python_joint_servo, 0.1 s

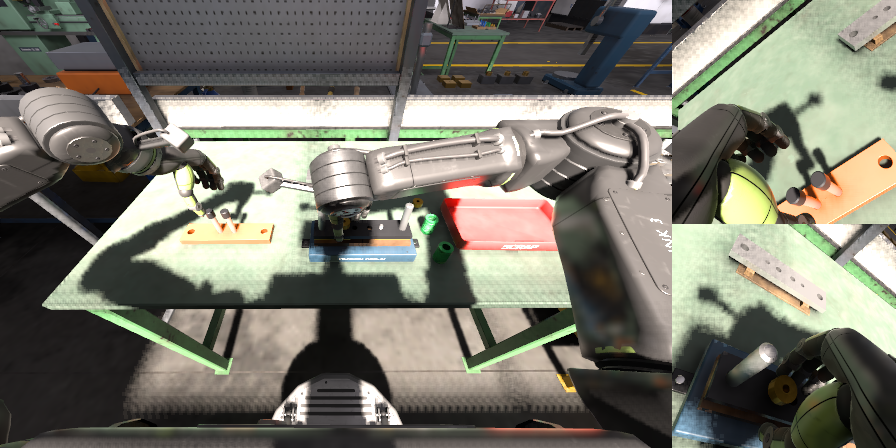R joints 102 18 -92 118 66 -100 110, 418 -11 84, 0 0 -100, 98 -21 0, 45, tips 15 19 124, 21 80 125, 4 77 126, -12 75 121, -28 78 109. L joints 97 71 -80 120 76 -76 50, 460 270 127, -1 -8 -100, -100 5 0, 66, tips 15 -6 124, 21 -87 126, 4 -87 125, -12 -88 122, -28 -89 109. Torso joints 324. Base. Head 0 48. Camera 102 2 441, 67 0 -74, 0 -100 0
right.servo_j([1.778, 0.308, -1.602, 2.066, 1.154, -1.748, 1.924])
right.gripper.move(0.045)
right.move_thumb(0.015, 0.019, 0.124)
right.move_index(0.021, 0.080, 0.125)
right.move_middle(0.004, 0.077, 0.126)
right.move_ring(-0.012, 0.075, 0.121)
right.move_little(-0.028, 0.078, 0.109)
left.servo_j([1.698, 1.234, -1.392, 2.102, 1.325, -1.320, 0.871])
left.gripper.move(0.066)
left.move_thumb(0.015, -0.006, 0.124)
left.move_index(0.021, -0.087, 0.126)
left.move_middle(0.004, -0.087, 0.125)
left.move_ring(-0.012, -0.088, 0.122)
left.move_little(-0.028, -0.089, 0.109)
torso.move(0.324)
base.move(0.000, 0.000, 0.000)
head.move(0.002, 0.836)

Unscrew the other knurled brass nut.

right.servo_j([1.773, 0.248, -1.597, 2.011, 1.157, -1.750, 1.923])
right.gripper.move(0.041)
right.move_index(0.021, 0.073, 0.125)
right.move_middle(0.004, 0.075, 0.126)
right.move_ring(-0.012, 0.075, 0.122)
left.servo_j([1.699, 1.235, -1.392, 2.105, 1.325, -1.321, 0.872])
left.move_thumb(0.015, -0.007, 0.124)
left.move_middle(0.004, -0.088, 0.125)
left.move_ring(-0.012, -0.087, 0.122)
left.move_little(-0.027, -0.089, 0.109)
head.move(0.001, 0.834)
